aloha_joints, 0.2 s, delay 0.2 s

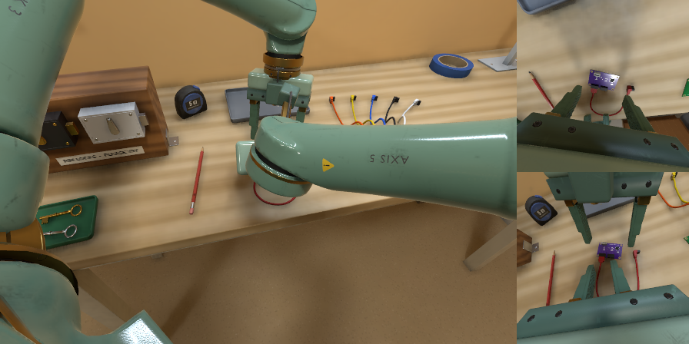R joints 120 -21 -111 83 -138 56 -112, 491 270 57, 50 50 -70, 70 -71 -1, 28. L joints -40 144 33 84 161 -85 70, 550 299 56, -24 -11 -96, 42 -91 0, 74. Torso joints 178. Camera 203 51 409, 52 44 -73, 64 -77 0
[-0.696, 2.509, 0.579, 1.474, 2.814, -1.491, 1.224, 0.67, 2.095, -0.368, -1.934, 1.449, -2.405, 0.979, -1.962, 0.25, 0.178]

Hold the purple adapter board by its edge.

[-0.582, 2.513, 0.514, 1.539, 2.845, -1.469, 1.212, 0.67, 2.215, -0.388, -1.950, 1.497, -2.373, 0.968, -1.889, 0.25, 0.154]
